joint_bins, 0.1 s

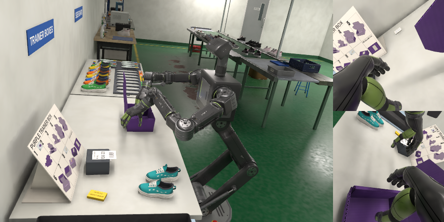R joints 65 46 -62 111 83 -66 -9, 446 -93 141, 1 4 -100, 38 92 3, 75, tips 15 2 125, 21 92 126, 4 92 125, -12 93 122, -28 93 108. L joints 67 34 -65 108 38 -93 68, 533 119 141, 3 -1 -100, -99 -11 -3, 76, tips 14 -1 124, 21 -92 125, 4 -92 125, -12 -93 122, -27 -93 108. Torso joints 395. Base. Camera 637 1528 839, -19 -90 -39, -98 15 12

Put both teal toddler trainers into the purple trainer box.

131 115 123 130 111 124 154 225 128 127 128 128 129 128 128 129 128 128 129 128 128 129 127 130 122 128 117 124 122 135 213 128 129 128 128 128 128 128 127 128 128 128 128 128 128 128 128 128 128 128
